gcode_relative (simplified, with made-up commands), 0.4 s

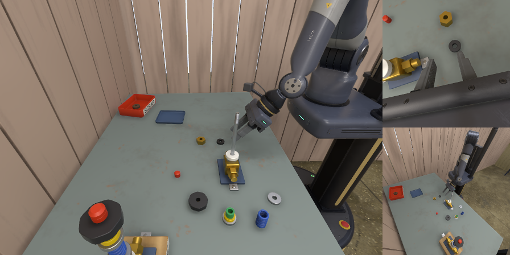R 441 184 61, 64 -5 -77, -7 -100 0, 41. Base. Camera 567 711 444, 4 -83 -56, -100 -2 -3

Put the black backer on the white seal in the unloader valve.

G91 G1 X17.6 Y-16.6 Z-19.4 A0.1 B0.1 C-2.8 S40.6
